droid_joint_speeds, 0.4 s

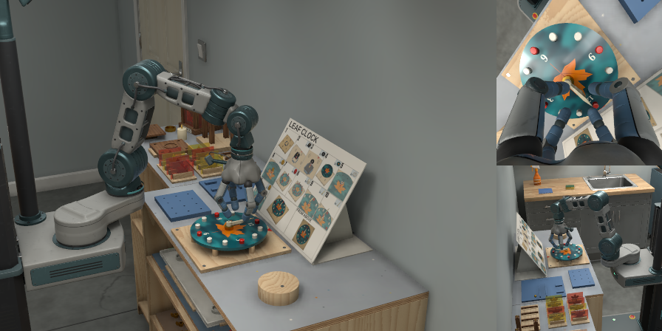R joints -28 67 11 105 2 66 -42, 476 -148 84, -3 0 -100, 100 2 -3, 53, tips 0 -36 157, 35 0 157, 0 36 157, -35 0 157. Torso joints 583. Base. Camera -140 -1639 871, 37 85 -38, 92 -39 0

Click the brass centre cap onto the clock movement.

[0.00, 0.00, 0.00, 0.00, 0.00, 0.00, 0.00, 0.20, 0.000, -0.117, 0.011, 0.187, 0.000, -0.023, 0.000, 0.114, 0.010, -0.178, 0.000, -0.017, 0.000, 0.000, 0.000, 0.000]
